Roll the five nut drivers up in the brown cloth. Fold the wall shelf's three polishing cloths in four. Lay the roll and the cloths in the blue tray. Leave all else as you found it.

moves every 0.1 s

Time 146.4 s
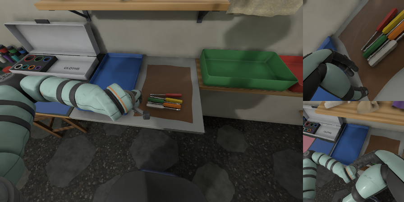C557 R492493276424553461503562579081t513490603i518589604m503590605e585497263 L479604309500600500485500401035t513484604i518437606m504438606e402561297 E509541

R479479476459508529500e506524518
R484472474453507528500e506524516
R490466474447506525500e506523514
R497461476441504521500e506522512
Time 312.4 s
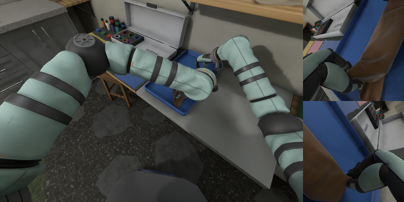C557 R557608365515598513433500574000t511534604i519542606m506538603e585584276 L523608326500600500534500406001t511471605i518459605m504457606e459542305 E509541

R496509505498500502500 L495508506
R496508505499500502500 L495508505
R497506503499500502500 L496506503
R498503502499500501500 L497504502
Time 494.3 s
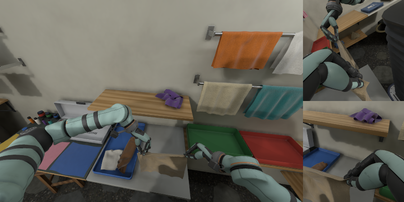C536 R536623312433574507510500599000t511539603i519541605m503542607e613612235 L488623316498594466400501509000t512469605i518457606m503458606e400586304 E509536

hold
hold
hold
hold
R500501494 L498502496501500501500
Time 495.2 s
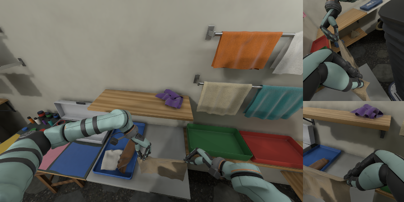C536 R535627307434575506510501600000t511539603i519541605m503542607e613613230 L488628311498595470400500509000t512469605i518457606m503458606e399589302 E509536

R500518492497499501500 L499518491504500501500
R500520500497500500500 L499520498505500500500
R500520506498500500500 L499521504507500500500
R501520510498499500500 L499520508507501500500
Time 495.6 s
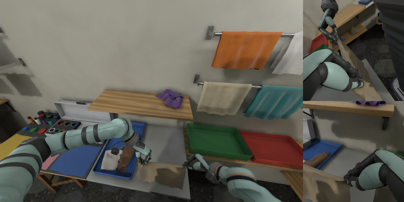C536 R535636307433574503509505599000t511539603i519541605m503542607e611615227 L488637311497597477400499509000t512469605i518457606m503458606e398594299 E509536

R501519513498500500500 L500519510507500499500
R501517514498500501500 L500518512508500499500
R502516514 L500516513509500500500
R502515515499500500500 L501514514509500500500
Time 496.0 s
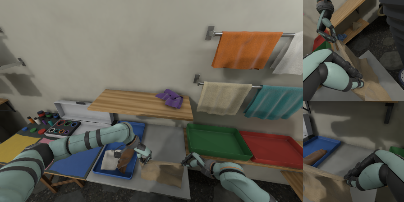C536 R536644313433574501509508599000t511539603i519541605m503542607e609616231 L488646316498599488400499510000t512469605i518457606m503458606e400599297 E509536

R502514516 L500514516509500500500
R502513519499500500500 L500513518508500499500
R502513520 L501513519508500499500
R502512520 L501513519509500500500
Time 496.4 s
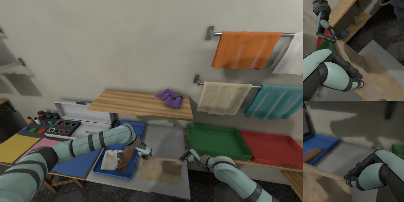C536 R536650321433574499509509599000t511539603i519541605m503542607e607617238 L489651323499600498400500510000t512469605i518457606m503458606e402602296 E509536

R502512520499500500500 L500512519509500500500
R502511519 L500511520509500499500
R502511519 L501512519509500499500
R502511520 L500512519508500500500
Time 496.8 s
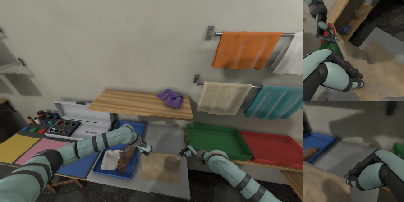C536 R537657330433574498509510599000t511539603i519541605m503542607e604617245 L490658333501599513400499510000t512469605i518457606m503458606e405605295 E509536

R502511520 L500511519508500500500
R502511519 L501511519508499499500
R503511519 L501511519508499499500
R503511520 L500511519509500500500
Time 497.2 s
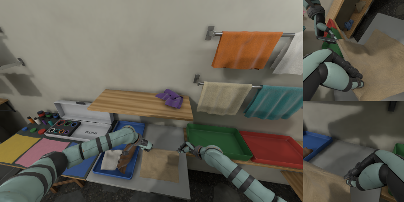C536 R538662339433574498509510599000t511539603i519541605m503542607e601617252 L491664342502597524400500509000t512469605i518457606m503458606e409608295 E509536

R502510520 L500511519509500500500
R502510520 L501510520508500499500
R503510520 L501510520508500499500
R502508519 L500509519507500500500
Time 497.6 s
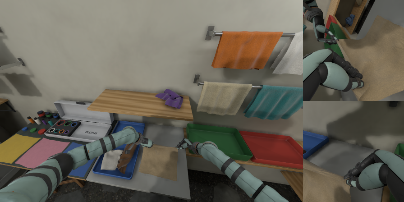C536 R539667347433574498509510599000t511539603i519541605m503542607e596616260 L492668350503594533400500510000t512469605i518457606m503458606e413611295 E509536

R502507517 L500507516507500500500
R502505513 L500505513506500500500
R502503509 L500503509504499500500
hold
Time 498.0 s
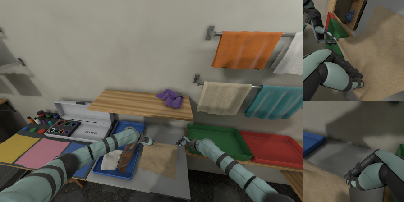C536 R539671354433574498509510599000t511539603i519541605m503542607e592615266 L492672357503591542400499510000t512469605i518457606m503458606e417612295 E509536

L499499501501500500500
hold
hold
R500499495501501500500 L498498497499500500500
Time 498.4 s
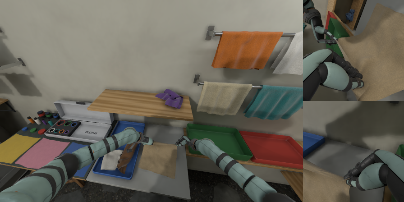C536 R539671355433574498509510599000t511539603i519541605m503542607e592615266 L492672358503590543400499510000t512469605i518457606m503458606e417612295 E509536

R500499491502502499500 L498498493498501501500
R499499486503502499500 L498498490497502501500
R498499481505502499500 L497499487496503501500
R497499478506503499500 L497500485494503502500
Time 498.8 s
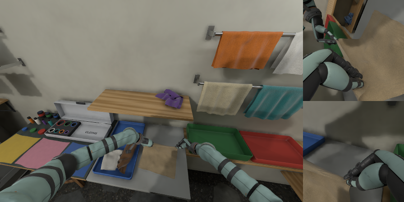C536 R539671350434575503511506599000t511539603i519541605m503542607e594618259 L492672354504592539401499512000t512469605i518457606m503458606e415612294 E509536

R497499477506503498500 L497501484494503502500
R496500477506503498500 L496502485494503502500
R496501478506503498500 L496503486493503502500
R496502479506503498500 L496504487493503501500
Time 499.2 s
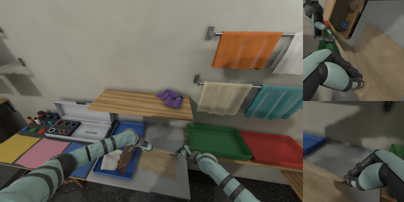C536 R537672340437576514517496599000t511539603i519541605m503542607e592625245 L491674347503596529402497517000t512469605i518457606m503458606e414611295 E509536

R496503480507503498500 L495506487493502501500
R495505481508503496500 L494509487493502501500
R494508481508503495500 L494510488493502501500
R494511482507503496500 L494511489493502502500
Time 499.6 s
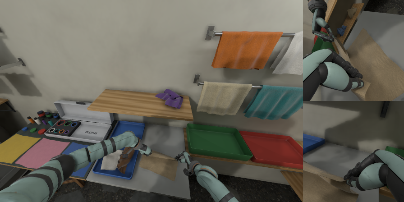C536 R535675332442578525521484596000t511539603i519541605m502542607e584632232 L489678341502598519402498521000t512468605i518457606m503458606e414612294 E509536

R494514482507503496500 L494511490494502502500
R494514483508503495500 L495511490494502501500
R494514484508503495500 L495512490494501501500
R496515486507503495500 L495512491494501501500
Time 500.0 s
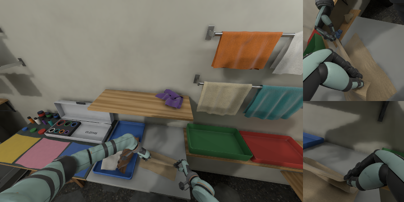C536 R533681326448578535523473593000t511539603i518540605m502542607e573635221 L487683337501599511403499524000t512468605i518457606m503458606e416614293 E509536

R496516486507503495500 L496512492495501501500
R496515487506502495500 L497512492495501501500
R497513490505502496500 L497511493495502501500
R498511492504502497500 L498508495
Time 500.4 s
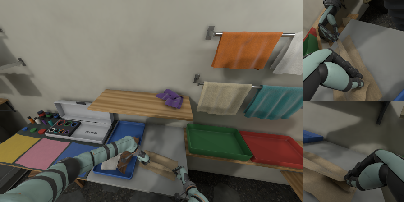C536 R532689321456577546524461589000t510539603i518540605m502542607e562636215 L486690333500600502403500526000t512468605i518457606m503458606e420615293 E509536

R499507494503502498500 L499505497498500500500
R499503496502501499500 L499502498
hold
hold
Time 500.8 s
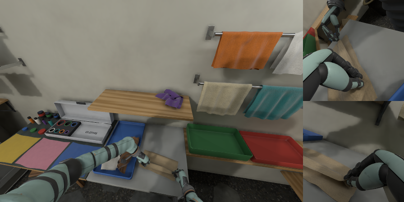C536 R531691320458577549525458587000t510540603i518540605m502542607e559636214 L486692332500600500403500526000t512468605i518457606m503458606e421616293 E509536

hold
R501498499500500499500 L500498500500501501500
R500498497501501499500 L500499499500502501500
R500499495502502499500 L500500498500502500500
R500499494502502498500 L500500498500503500500
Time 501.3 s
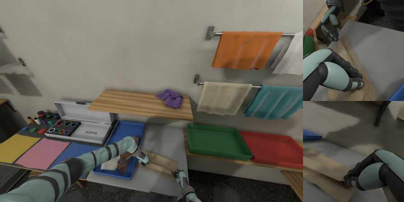C536 R531691319460577550525457587000t510540603i518540605m502542607e556636213 L486692332500600500404500528000t512468605i518457606m503458606e421616293 E509536

R499499493503503498500 L500499498500503500500
R499499493503503497500 L500500498500503500500
R499499493503503497500 L500500498500504501500
R500499494503502498500 L500500498500503501500
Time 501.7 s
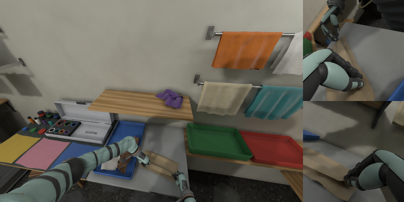C536 R531691317465576554527453584000t511540603i518540605m502542607e550635210 L486693332500600500405500532000t512468605i518457606m503458606e423616294 E509536

R500499495502502499500 L500499499500502500500
R500499497 L500499499500502500500
R500499498
hold
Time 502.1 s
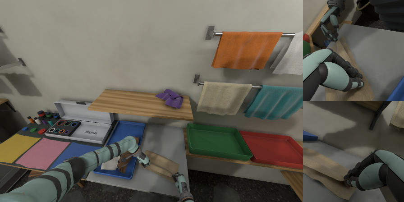C536 R530692316467575557529450582000t511540603i518540605m502542607e547635209 L486693332500600500406500535000t512468605i518457606m503458606e424616294 E509536

hold
Re504500500
Re508500500
Re509501500
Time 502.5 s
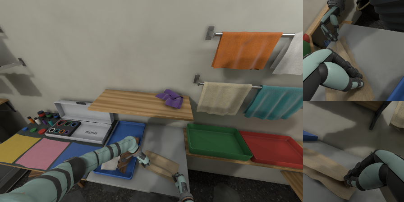C536 R530692316467575557529450582000t511540603i518540605m502542607e549635209 L486693332500600500406500535000t512468605i518457606m503458606e424616294 E509536

Re510501500
R501498499e512501501
Re513501501
Re514501502
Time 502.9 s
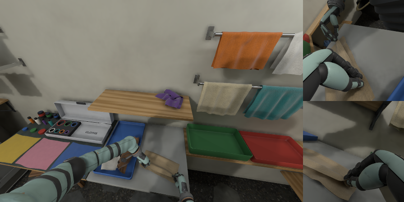C536 R530692316467575557529450582000t511540603i518540605m502542607e553636209 L486693332500600500406500535000t512468605i518457606m503458606e424616294 E509536

Re516501503
R500498499501500500500e520501505
Re525501507
Re531500511
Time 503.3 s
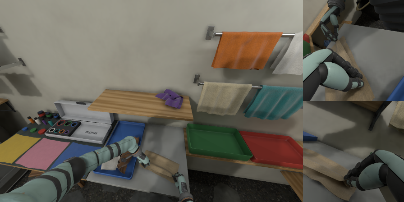C536 R530692316468575558529450581000t511540603i518540605m502542607e561636212 L486693332500600500406500535000t512468605i518457606m503458606e424616294 E509536

Rt506525486e535498515
R501499498499500500500t505517491i497487493m502492494e522498510 L499498500t503475489i498515493m501506496
R501498498498500499500t503499498i499503499m501505497e505499501 L498499500t501494496i500499499m500494499
R500497498498500499500t502484501i500515500m500513498e497500496 L497499500t500509499i499487501m500488500
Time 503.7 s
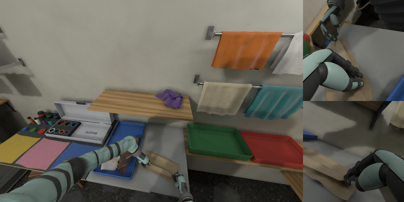C536 R530691315468576557529451582000t511539602i519543605m504545606e569636215 L485693332500600500406500535001t513468604i519455606m503454605e423616294 E509536

R500497497498501499500t501480502m499513499e495500494 L496499500t500513499i499485500m500484500
R500498497498501499500t502480502i498515500m500514500e496500496 L497499500t500515500i499485499m500487500
R499498498498501499500t500491500i499508500m500507500e499500498 L498498500t500507500i500493499m500494500
R499498499498501499500t500498500i499503500m500502500e501500499 L498498500i500499499
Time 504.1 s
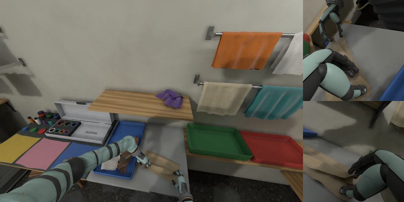C536 R530691315471578555529453583027t513519604i518559605m503559605e568636214 L484693332500600500406500535028t513481604i518440605m503440605e423616294 E509536

R500498499498500499500i500499500m500499500e501500499 L498499500t500499500m500501500
R500497498498501499500e500499499 L498499501i500501500
R500497497498501499500t500501500e498499498 L498498500
Re498500498
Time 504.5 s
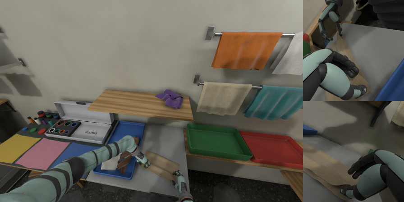C536 R530691314472581552529455584025t513521604i518558605m503558605e568636213 L483693333499600500407500535026t513480604i518441605m503441605e423616294 E509536

hold
hold
L500499500
hold
hold
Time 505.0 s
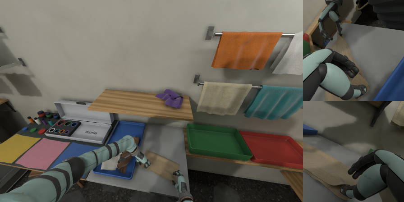C536 R530691314472581552529455584025t513521604i518558605m503558605e568635213 L483693333499600500406500535026t513480604i518441605m503441605e423616294 E509536

hold
R500498495498499500500 L500495499t500506500i500495500m500494500
R500497491495497500500 L501492498t500511500i500489500m500489500
R501494490494495500500 L502489498t500511500i500489500m500489500
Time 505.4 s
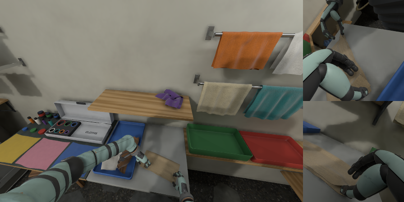C536 R530690311471583547527460587025t513521604i518558605m503558605e570635211 L484691332499600500406500535040t513487604i518434605m503434606e422615294 E509536

R502492491493493499500 L503487498500501500500
R505490492492490498500 L505487499
R509487493492488497500 L506489499500501499500
R513485494493487497500 L508491499
